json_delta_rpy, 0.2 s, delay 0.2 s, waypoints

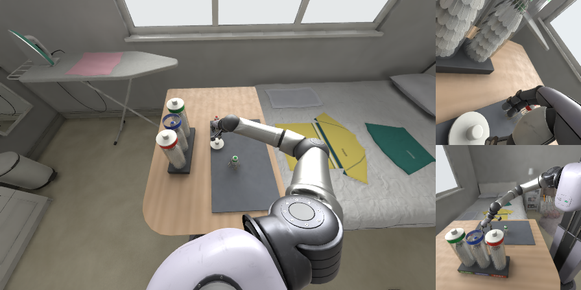R 554 -186 112, 0 1 -100, 99 14 0, 42, tips 13 12 105, 20 67 105, 5 66 105, -8 34 56. Base. Head -21 57. Camera 116 -27 734, 50 -19 -84, -36 -93 0

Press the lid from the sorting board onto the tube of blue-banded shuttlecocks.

{"arm": {"position": {"x": 0.0, "y": 0.0, "z": -52.0}, "rotation": {"roll": 0.0, "pitch": -0.4, "yaw": 0.0}, "grip": 0.53, "thumb": {"thumb_x": 0.1, "thumb_y": -0.4, "thumb_z": 0.0}, "index": {"index_x": 0.0, "index_y": 0.2, "index_z": 0.0}, "middle": {"middle_x": 0.0, "middle_y": 0.2, "middle_z": 0.0}, "ring": {"ring_x": 0.0, "ring_y": 0.0, "ring_z": 0.1}}, "base": {"forward": 0.4, "left": 0.5, "turn_left": 0.0}, "head": {"pan": 0.5, "tilt": -0.2}}
